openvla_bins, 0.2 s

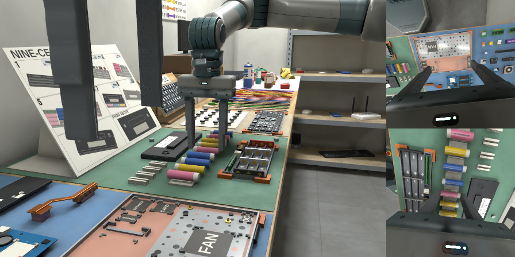R 32 38 806, 1 97 26, -95 -8 31, 65. L -68 -21 323, 1 97 26, -28 25 -93, 128. Base. Camera 277, -1 -97 -26

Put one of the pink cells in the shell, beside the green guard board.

128 126 127 128 128 128 114 128 128 128 128 128 128 255 128 128 128
